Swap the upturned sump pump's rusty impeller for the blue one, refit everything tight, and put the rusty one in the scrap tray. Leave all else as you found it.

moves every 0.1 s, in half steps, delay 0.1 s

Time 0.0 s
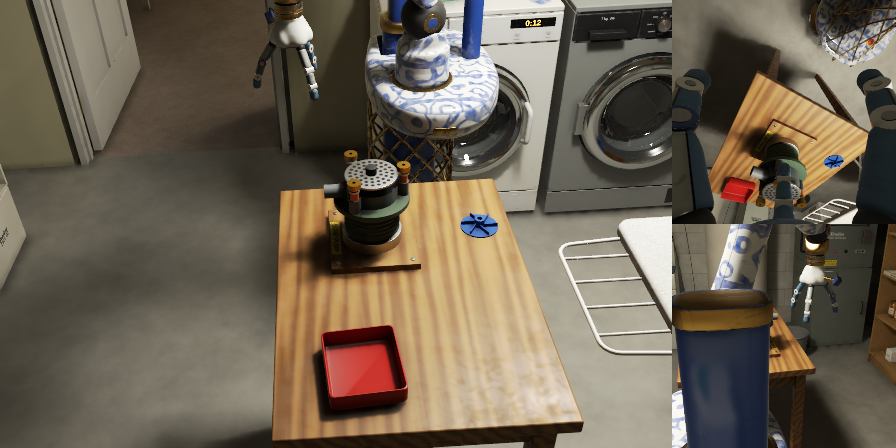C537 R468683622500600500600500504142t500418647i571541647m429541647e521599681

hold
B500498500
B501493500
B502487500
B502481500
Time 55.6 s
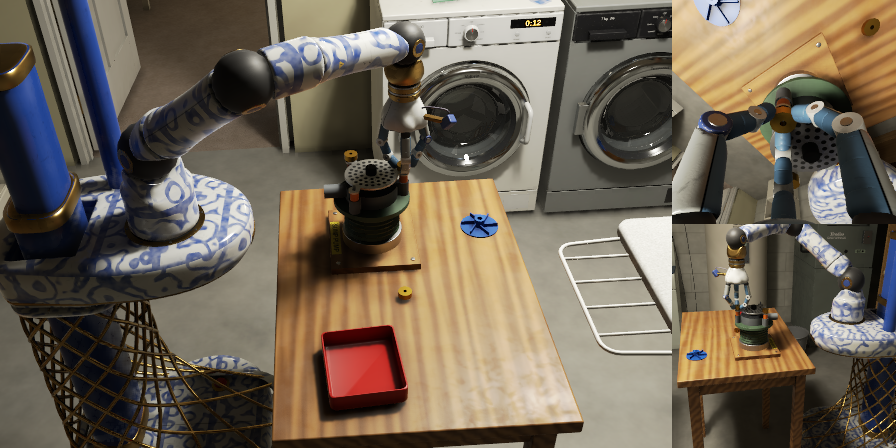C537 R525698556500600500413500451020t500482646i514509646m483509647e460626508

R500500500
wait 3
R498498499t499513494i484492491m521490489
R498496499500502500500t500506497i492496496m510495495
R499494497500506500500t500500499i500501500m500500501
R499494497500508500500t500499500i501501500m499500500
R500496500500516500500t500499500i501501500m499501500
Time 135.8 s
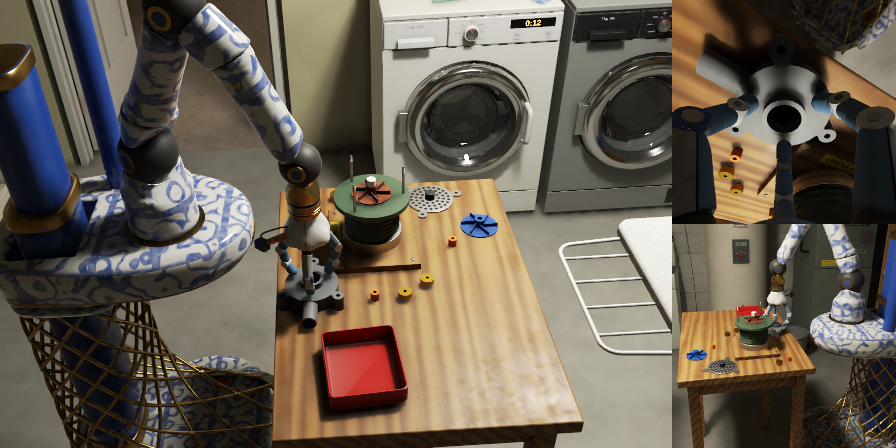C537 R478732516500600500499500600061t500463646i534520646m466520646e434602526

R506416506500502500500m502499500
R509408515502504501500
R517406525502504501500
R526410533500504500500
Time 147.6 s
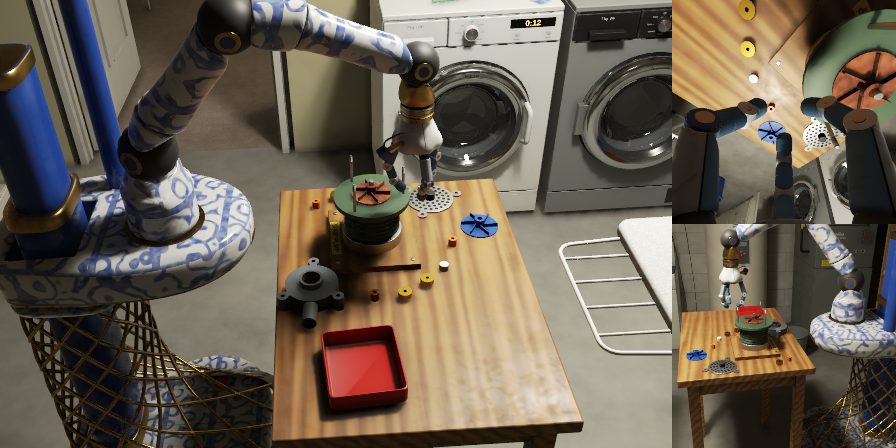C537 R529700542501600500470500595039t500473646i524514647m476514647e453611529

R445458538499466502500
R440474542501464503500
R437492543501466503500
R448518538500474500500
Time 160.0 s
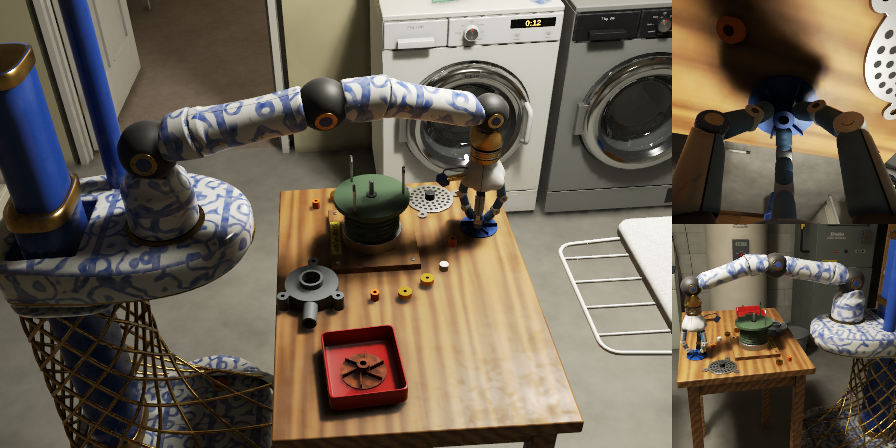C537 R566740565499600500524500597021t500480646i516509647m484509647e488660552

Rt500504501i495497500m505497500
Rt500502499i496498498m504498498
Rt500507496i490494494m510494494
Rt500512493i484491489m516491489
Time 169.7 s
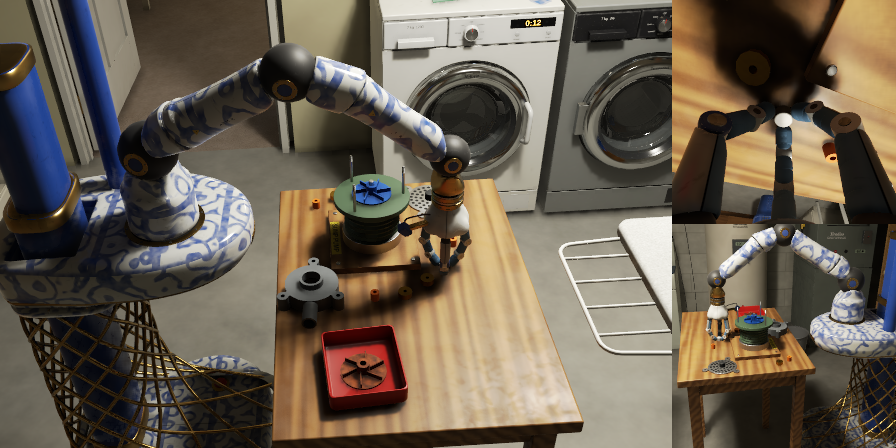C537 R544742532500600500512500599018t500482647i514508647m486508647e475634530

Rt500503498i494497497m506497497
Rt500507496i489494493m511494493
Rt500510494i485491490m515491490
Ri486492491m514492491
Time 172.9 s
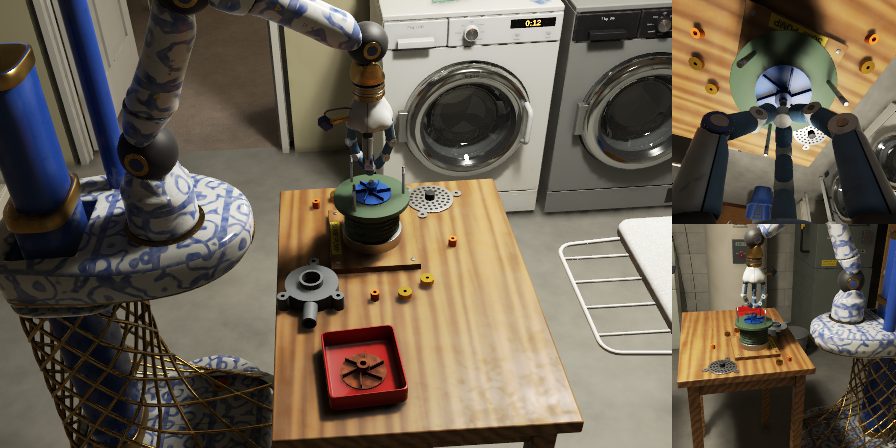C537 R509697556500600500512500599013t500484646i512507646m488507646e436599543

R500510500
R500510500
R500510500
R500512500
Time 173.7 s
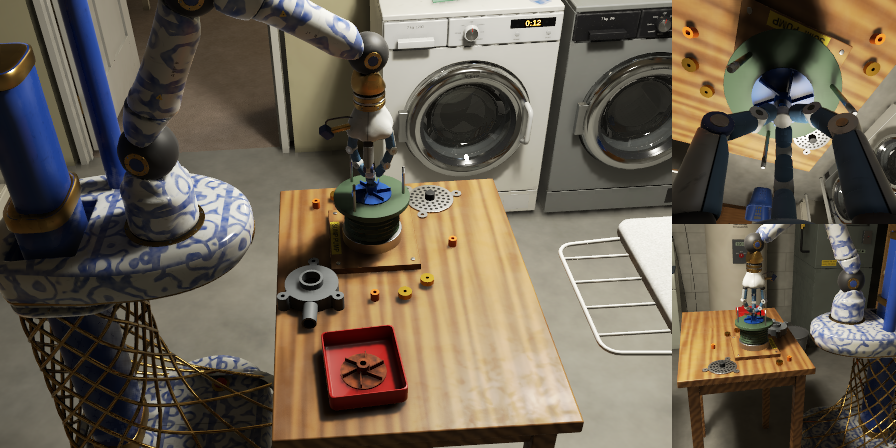C537 R509702556500600500512500599013t500484646i512507646m488507646e438600543

R500510500
R498510499
R498510499
R500510500
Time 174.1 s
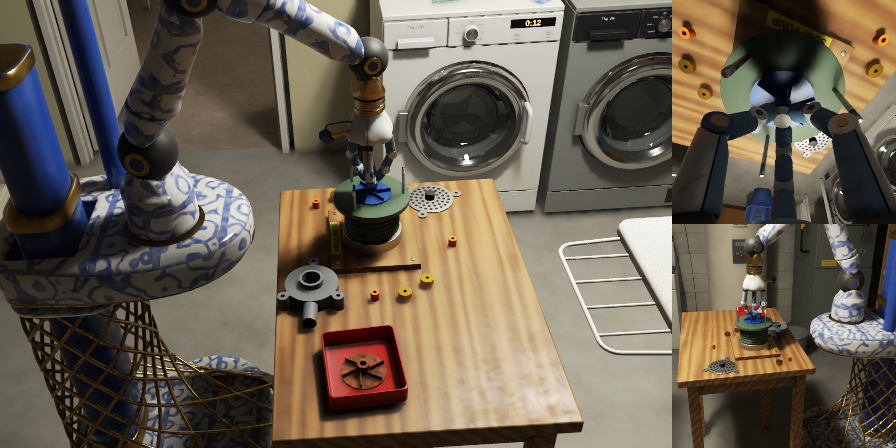C537 R509705556500600500512500599013t500484646i512507646m488507646e439601543

R500512500
R500500500
hold
R500500500
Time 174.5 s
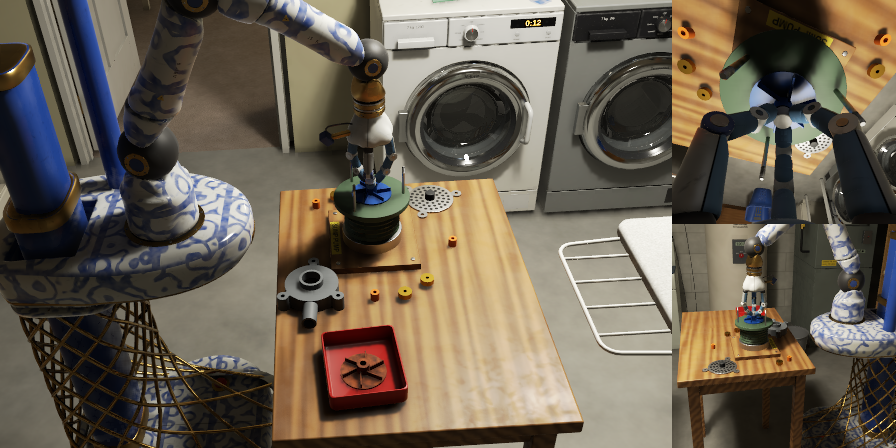C537 R509705556500600500512500599013t500484646i512507646m488507646e440601543

hold
hold
hold
R500498500t500510495i489493494m512494494
Rt500504498i495497497m505497497
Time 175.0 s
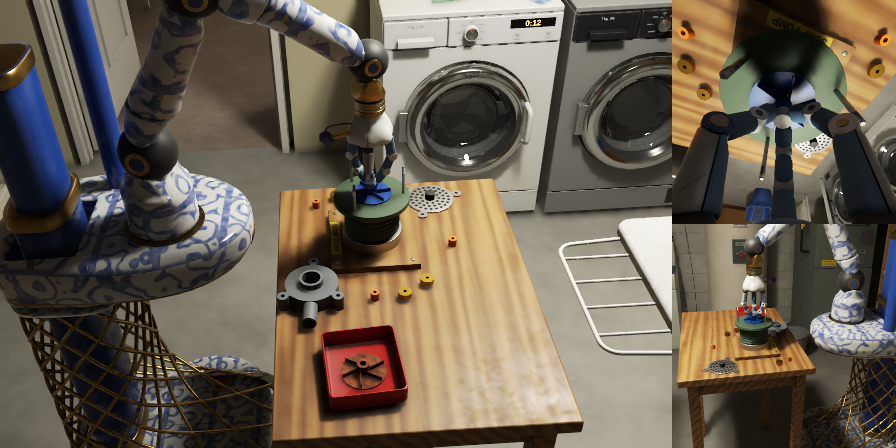C537 R509705556500600500512500599013t500484646i512507646m488507646e440601543

Rt500499500i501500500m500499500
Rt500499500i501500500m499500500
Rt500499500i501501500m499501500
R500498500t500498500i501501500m498501500
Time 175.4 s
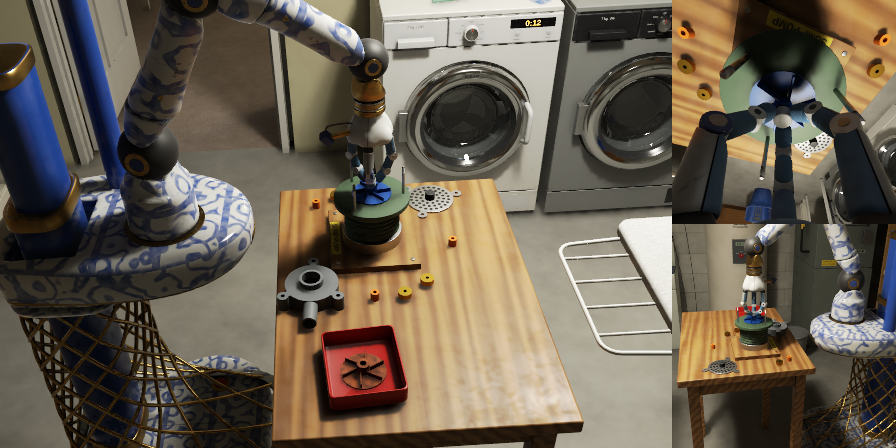C537 R509705556500600500512500599016t500482646i514508647m487507647e440601543

R500492500t500497500i502501500m498502500
R500486500
R499482497t500499500i503501500m497502500
R498480496i502501500
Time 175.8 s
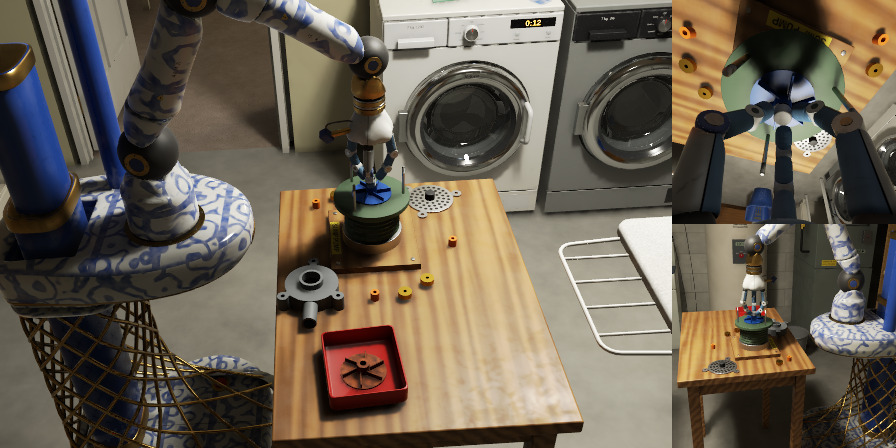C537 R509704556500600500512500599021t500479647i515509647m485509647e439601543

R499484497i502501500
Ri501501500
hold
hold
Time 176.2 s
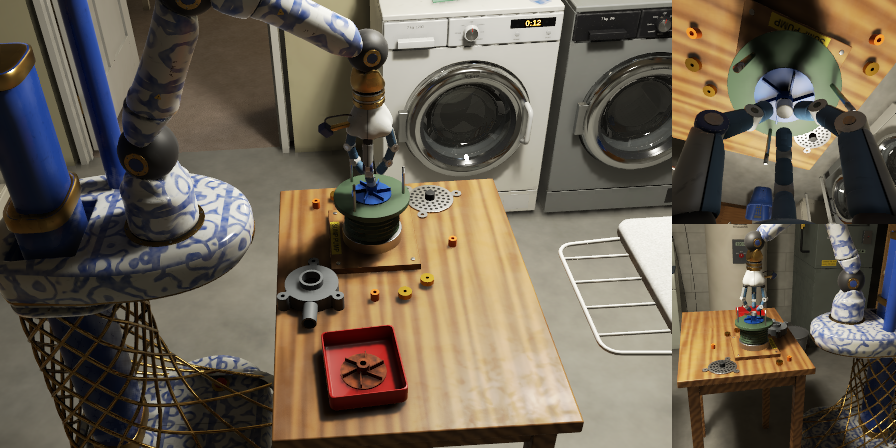C537 R509700556500600500512500599025t500479647i517510647m482510647e437600543

Rt500505500i496498500m505497500
hold
Rt500505500i496498500m505497500
Rt500505500i495497500m505497500
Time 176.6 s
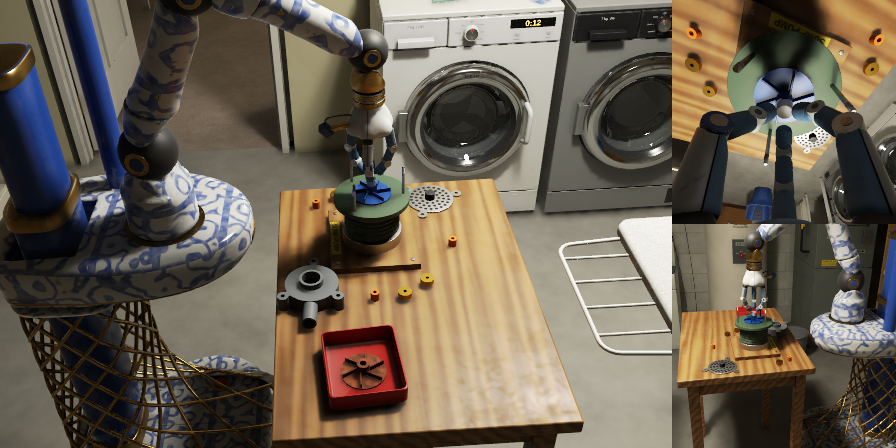C537 R509701556500600500512500599017t500483647i515508647m486508647e437600543

Rt500505500m505497500
Rt500505500i495497500m505497500
Rt500505500i495497500m506497499
Rt500505500i495497500m506497499
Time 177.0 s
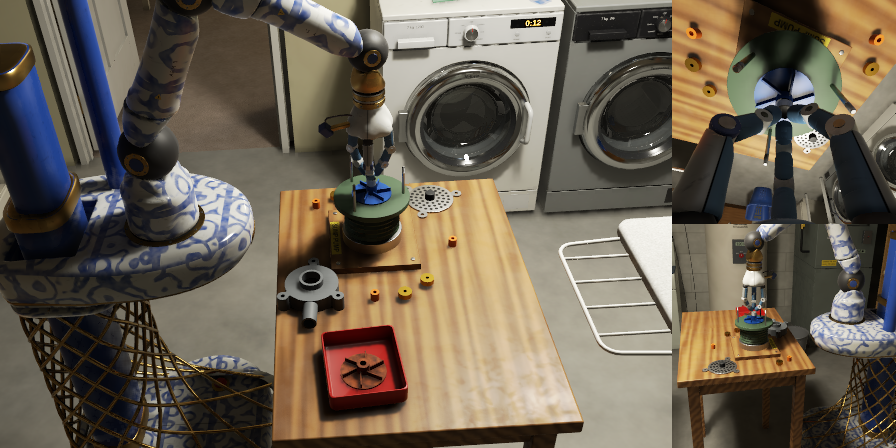C537 R509701556500600500512500599006t500489647i510506647m491505647e437600543

Rt500505500i495497500
Rt500502499i498499499m502499499
Rt500505498i494496497m506496497
R500504500i493496496m507496496
R500508500
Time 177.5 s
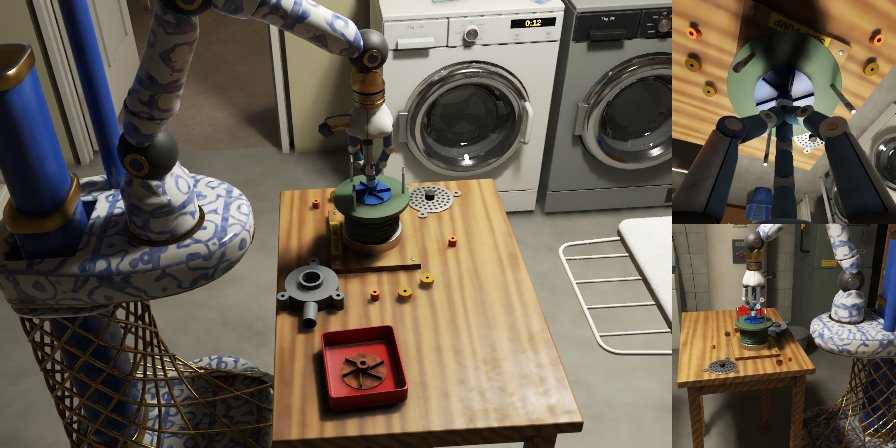C537 R509701556500600500512500599000t500492647i507504647m494504647e437600543

R500510500m506496497
R500510500i494497497
R500512500
R500514500
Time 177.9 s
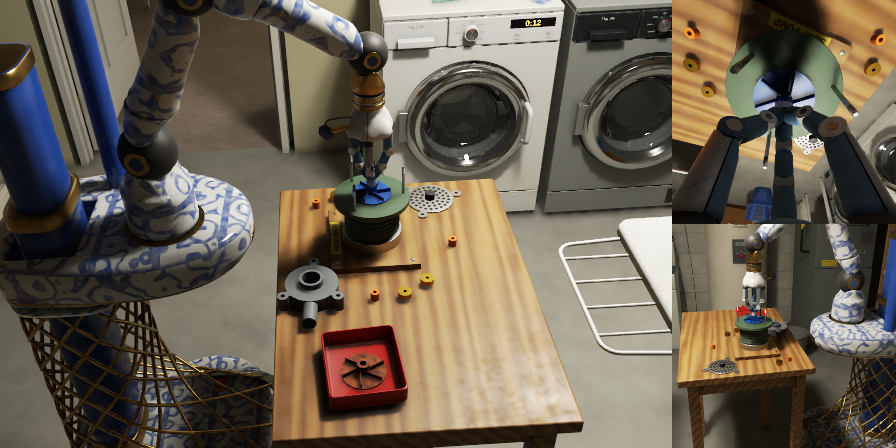C537 R509702556501600500512500599000t500492647i506503647m494503647e438600543

R498516499
Ri495498497m505498497
Rt500508496i491496495m509495495
Rt500509495i490495494m511494494
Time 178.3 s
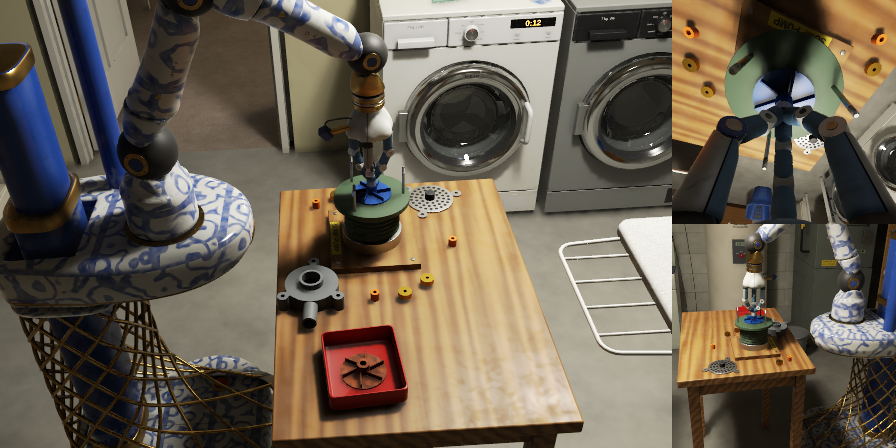C537 R509702556501600500512500599000t500492647i506503646m494503646e438600543

R500514500t500507496i492496496m509496496
hold
R498506499t500504497i495498497m506498497
R498490499t500490500i508506500m492506500
R494466491t500474501i523514501m477514501
R485440479t500473500i527516500m472516500
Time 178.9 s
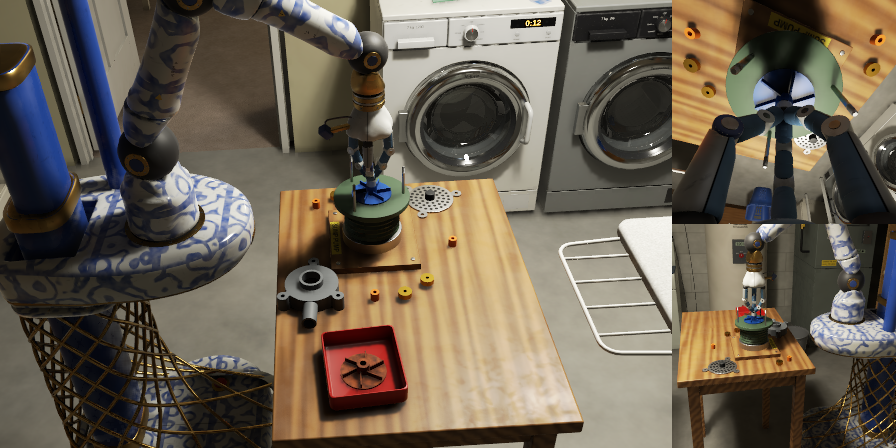C537 R509701555500600500512500599005t500488646i509505646m492505646e438600543

R469442459500498500500t500478499
R453466440499496502500t500489499
R443492426499496502500
R442510423500496500500i502501500
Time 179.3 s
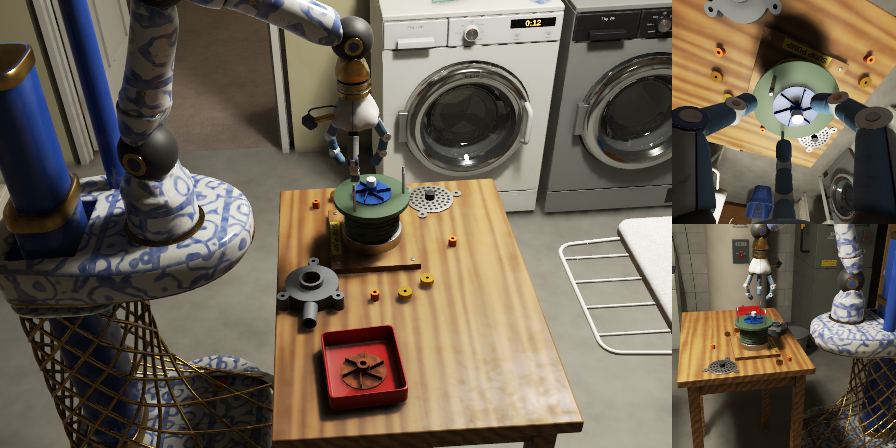C537 R501691545500600500510500599061t500461646i533519646m467519646e427596543

R444526424500496500500
R446540428499496502500
R452552434499496502500
R455560441499496502500
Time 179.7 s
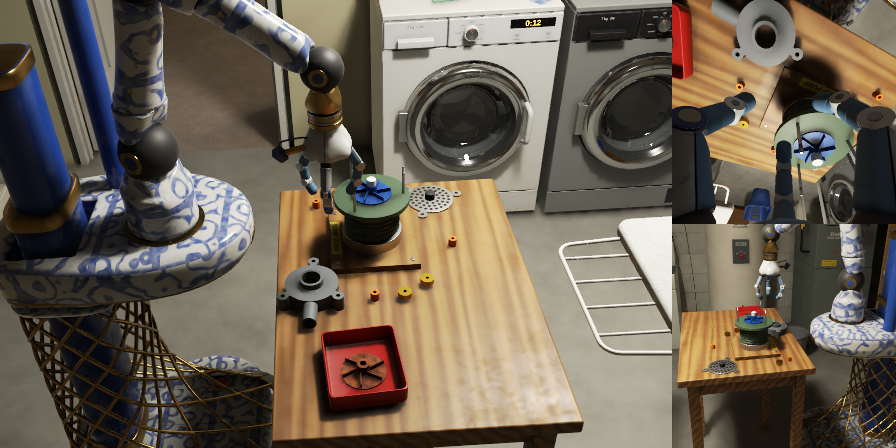C537 R488698529501600500507500600063t500460647i534520646m466520646e418595543

R459570448499496502500
R468580456499496502500
R477578469498496499500
R486572481
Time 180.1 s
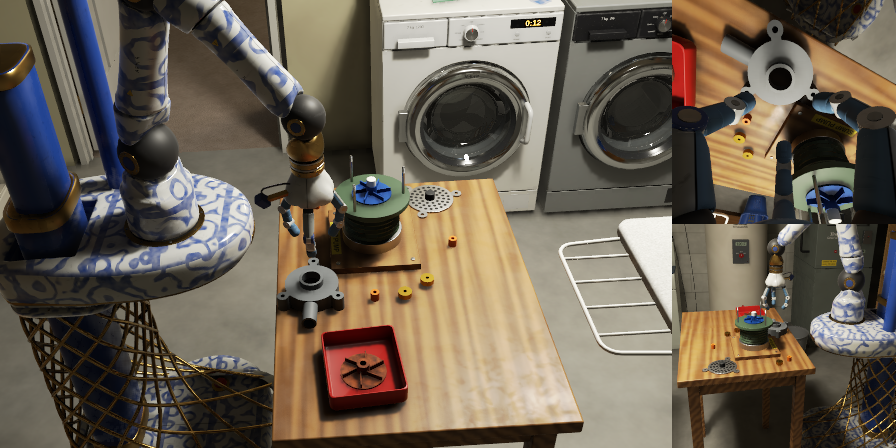C537 R480714518500600501504499600063t500460647i534520646m466520646e422596539

R491556492
R498540496
R498522499500498500500
R500508500
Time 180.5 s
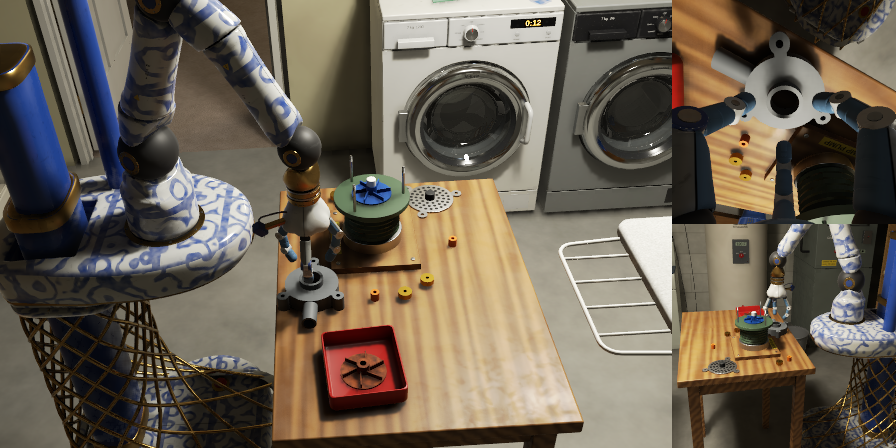C537 R478725516500600500503500600063t500460647i534520646m466520646e430598533

hold
hold
hold
R500512500t500505500i496498500m504498500
R500524500
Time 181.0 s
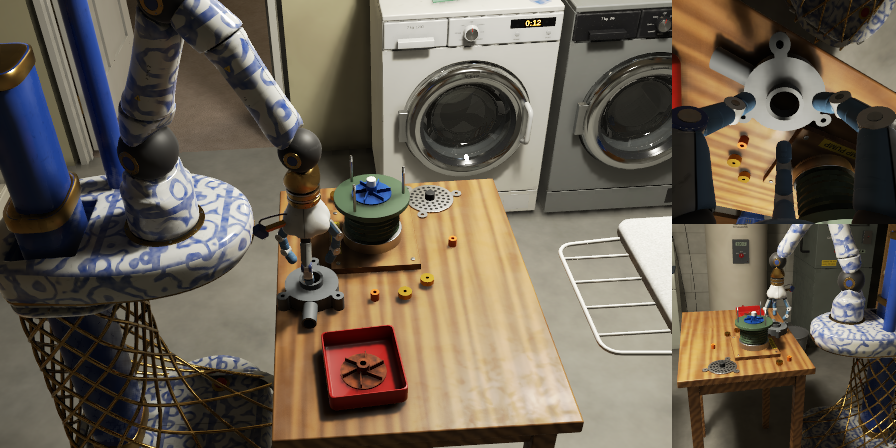C537 R478726516500600500502500600063t500460647i534520646m466520646e431599533

R500530500t500505500m504498500
R499532502t500505500i496498500m504498500
R499526502t500505500i496498500m504498500
R500516500t500505500m504498500
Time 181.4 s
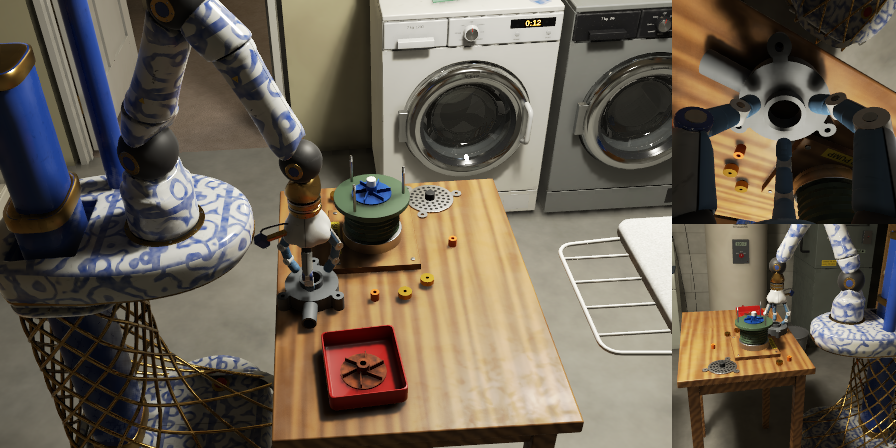C537 R478732516500600500502500600053t500466647i530518646m470517646e436601530

Rt500505500i497498500m504498500
Rt500502500i497498500m504498500
Rt500499500i497498500m504498500
Rt500501500i500499500m501499500
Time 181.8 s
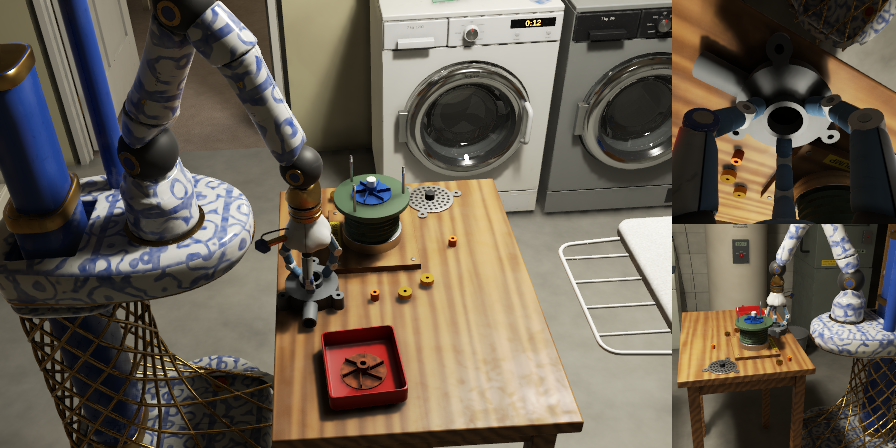C537 R478734516500600500502500600044t500470647i527516646m474515647e438602530

Rt500509497i492495497m508495497
Rt500515495i483490493m517490493
Rt500518493i478487490m522488490
Rm521488490
Ri479488490
R500498500500502500500
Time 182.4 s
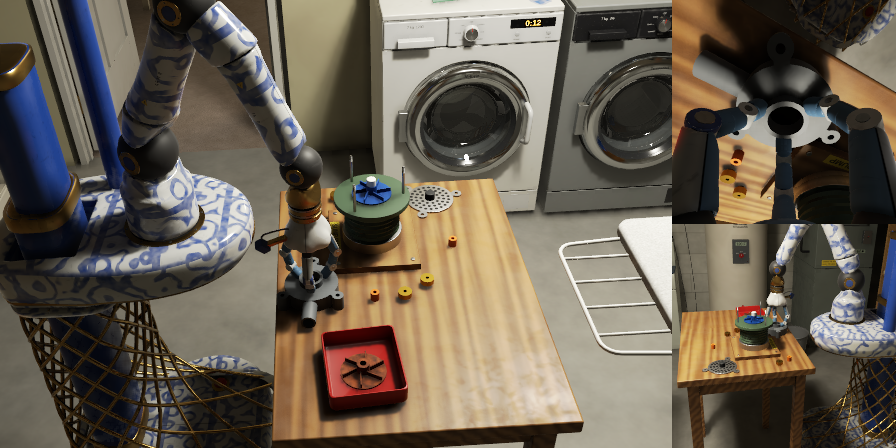C537 R478734516500600500502500600040t500473646i526515646m476513646e438602530

R500482500500504500500m521489490
R500460500500508500500
R501434503500528500500
R504412505500552500500
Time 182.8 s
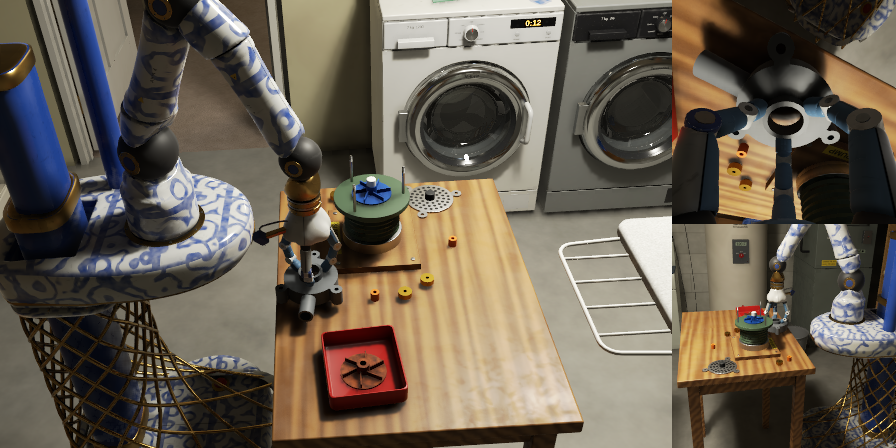C537 R478728516500600500509500600040t500473646i526515646m476513646e434600531

R509398513500578500500
R514392519500596500500
R521394527502604501500m521490490
R527400536502606501500
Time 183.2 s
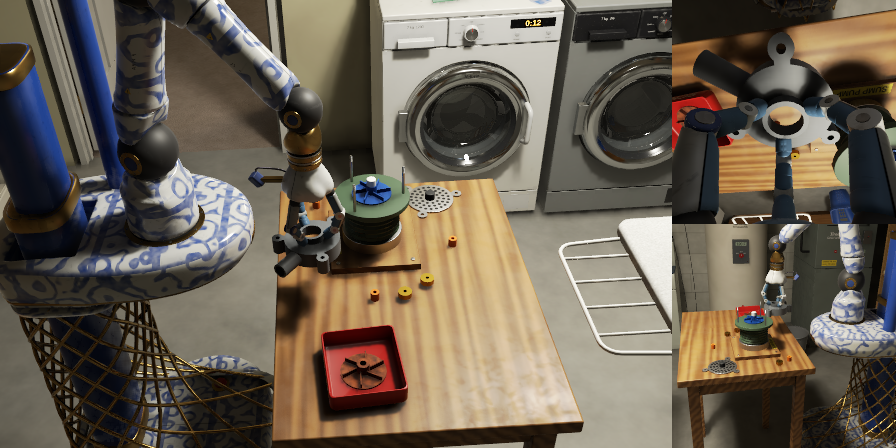C537 R481706520501600499565500576040t500473646i526515646m476513646e420595541

R538406548502604501500
R545412559502594501500
R555426570500564500500
R564444583500532500500
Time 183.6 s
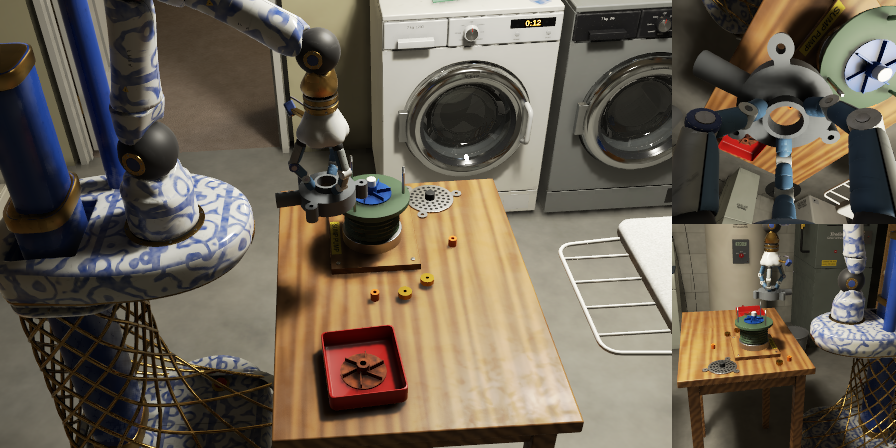C537 R489686531500600500599500514040t500474646i526515646m476514646e414594545

R569468589
R566488587503502499500i478489490m521491490
R556508573
R543524556
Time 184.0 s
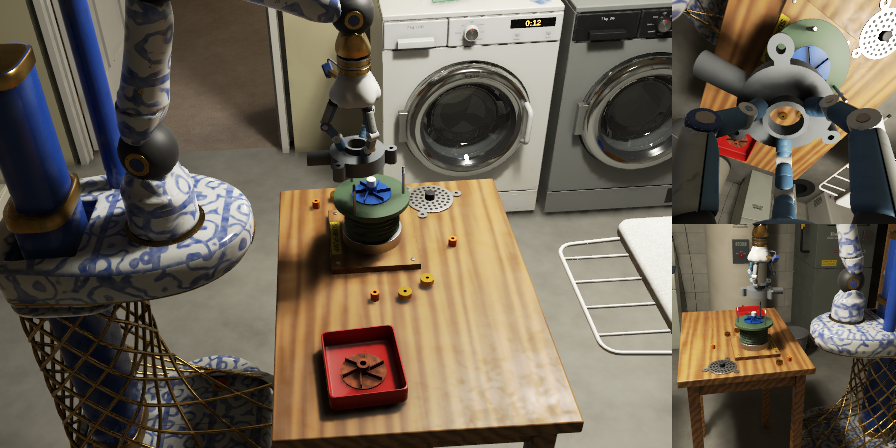C537 R504680549499600500600501504040t500474646i526515646m476514646e424595545

R527530536
R513526517
R504514505
hold
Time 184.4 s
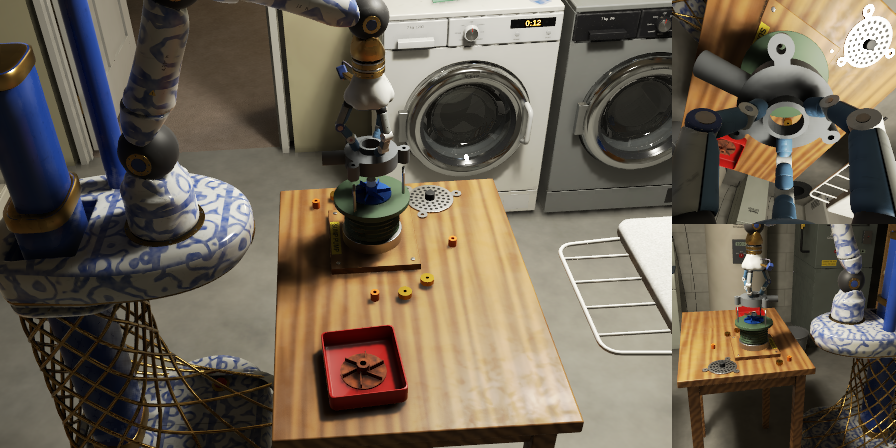C537 R509686556500600500600500505040t500474646i526515646m476514646e432598545

hold
hold
R499500497
R498504496500498500500
R498506496500496500500i478489490m522491490
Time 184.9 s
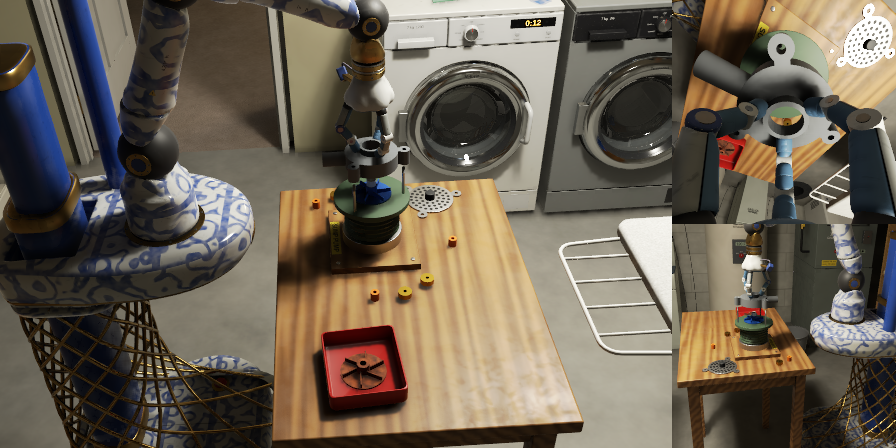C537 R509686556500600500600500505040t500474646i526515646m476514646e432598545

R499504497
R500504500
R500508500
R500510500
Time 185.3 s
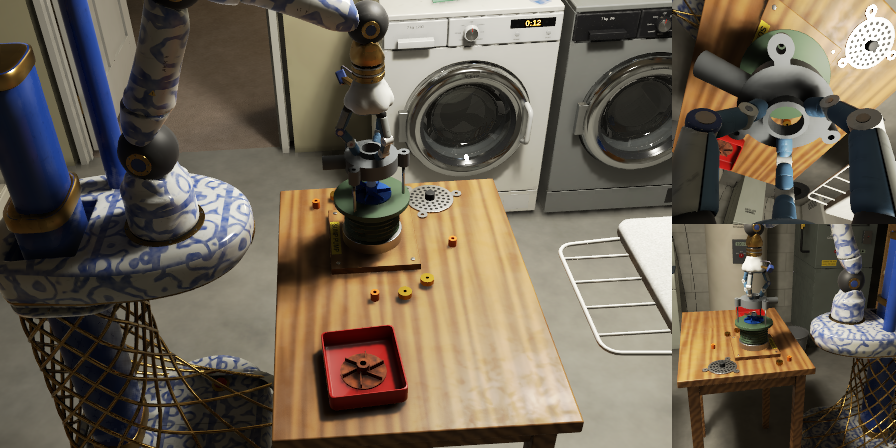C537 R509688555500600500600500507040t500474646i526515646m476514646e432598545

R498510499
R500510500
R500510500
R500510500
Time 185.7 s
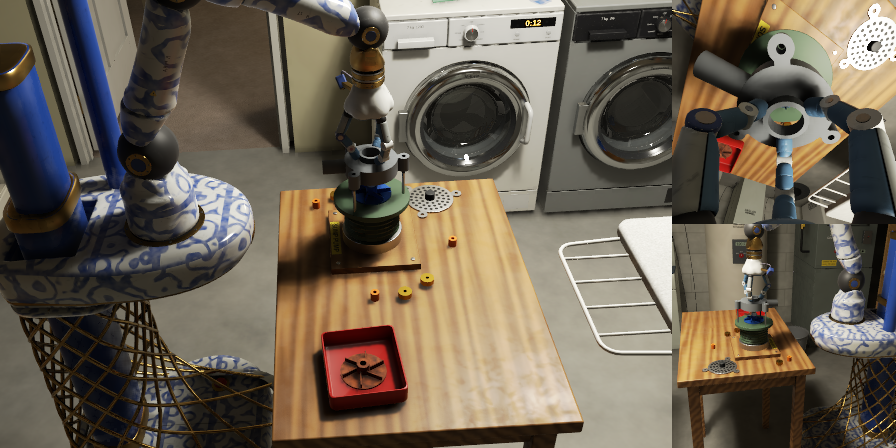C537 R509690555500600500600500507040t500474646i526515646m476514646e433598545

R498510499
R500510500
R500510500i478490490m522492490
R500510500
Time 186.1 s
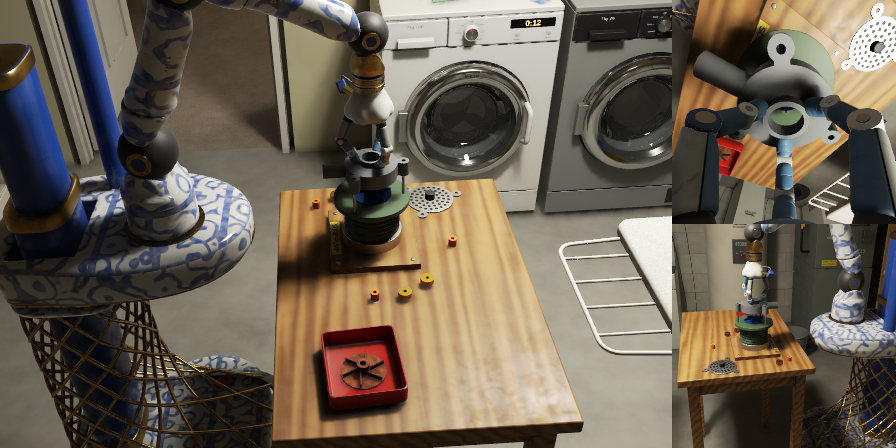C537 R509693555500600500600500507040t500474646i526515646m476514646e434598545

R500508500
R500508500
R500510500
R500510500
